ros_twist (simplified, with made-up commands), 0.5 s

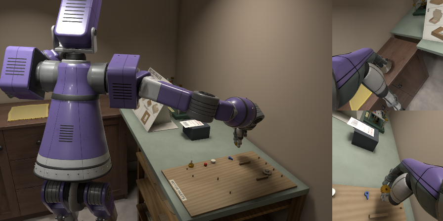R 147 -686 100, 0 -1 -100, 100 -3 0, 19, tips 15 29 124, 24 63 126, 7 63 125, -10 43 56. L 496 175 245, 0 0 -100, -100 0 0, 96, tips 15 12 123, 21 -106 124, 4 -106 125, -13 -107 122. Base. Camera -971 -353 725, 92 1 -39, 3 -100 4

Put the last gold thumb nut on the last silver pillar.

right_twist: {linear: {x: 0.094, y: 0.165, z: 0.069}, angular: {x: -0.01, y: 0.01, z: 0.92}}
right_gripper: {position: 0.004}
right_thumb: {thumb_x: 0.000, thumb_y: 0.000, thumb_z: 0.000}
right_index: {index_x: 0.000, index_y: 0.000, index_z: 0.000}
right_middle: {middle_x: 0.000, middle_y: 0.000, middle_z: 0.000}
right_ring: {ring_x: 0.000, ring_y: 0.000, ring_z: 0.000}
left_twist: {linear: {x: 0.000, y: 0.000, z: 0.000}, angular: {x: 0.00, y: 0.00, z: 0.00}}
left_gripper: {position: 0.096}
left_thumb: {thumb_x: 0.000, thumb_y: 0.000, thumb_z: 0.000}
left_index: {index_x: 0.000, index_y: 0.000, index_z: 0.000}
left_middle: {middle_x: 0.000, middle_y: 0.000, middle_z: 0.000}
left_ring: {ring_x: 0.000, ring_y: 0.000, ring_z: 0.000}
cmd_vel: {linear: {x: 0.000, y: 0.000}, angular: {z: 0.000}}
